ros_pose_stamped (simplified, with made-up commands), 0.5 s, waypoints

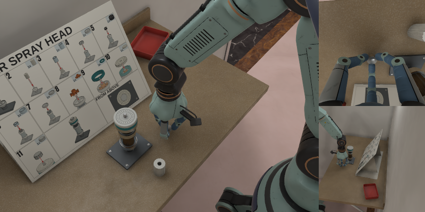R 329 13 33, -1 0 -100, 72 70 -1, 19, tips 0 -17 146, 16 8 147, -15 8 146. Base. Camera 105 475 790, 29 -54 -79, -88 -48 0
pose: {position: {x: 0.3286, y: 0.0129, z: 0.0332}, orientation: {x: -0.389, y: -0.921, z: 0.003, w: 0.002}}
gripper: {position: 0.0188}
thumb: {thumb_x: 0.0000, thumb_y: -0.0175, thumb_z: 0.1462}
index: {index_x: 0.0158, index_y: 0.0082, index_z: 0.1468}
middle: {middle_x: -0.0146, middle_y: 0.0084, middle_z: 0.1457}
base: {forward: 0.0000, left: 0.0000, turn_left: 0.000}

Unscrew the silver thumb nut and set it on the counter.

pose: {position: {x: 0.3284, y: 0.0128, z: 0.0151}, orientation: {x: -0.398, y: -0.917, z: 0.001, w: -0.001}}
gripper: {position: 0.0049}
thumb: {thumb_x: 0.0000, thumb_y: -0.0155, thumb_z: 0.1452}
index: {index_x: 0.0129, index_y: 0.0063, index_z: 0.1458}
middle: {middle_x: -0.0127, middle_y: 0.0075, middle_z: 0.1447}
base: {forward: 0.0001, left: 0.0000, turn_left: 0.000}
